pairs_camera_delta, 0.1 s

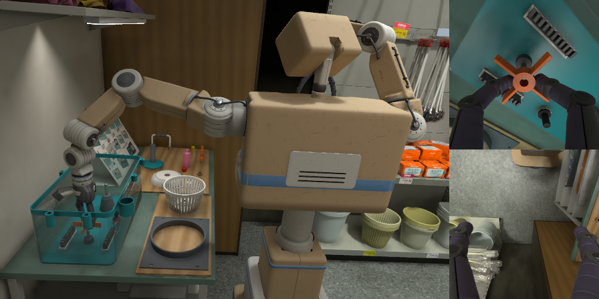R 366 -224 1290, -7 93 36, -100 -5 -7, 126, tips 0 -74 146, 0 74 147. L -445 236 1040, -6 93 37, -71 -30 63, 23, tips 0 20 146, 0 -20 147. Base. Camera 711, 7 -93 -37

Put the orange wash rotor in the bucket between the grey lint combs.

R: position x=+0 y=+0 z=+0 | L: position x=+0 y=+5 z=+2 grip=-15 thumb thumb_x=+0 thumb_y=-7 thumb_z=-2 index index_x=+0 index_y=+9 index_z=-3 | base forward=+0 left=+0 turn_left=+0.0
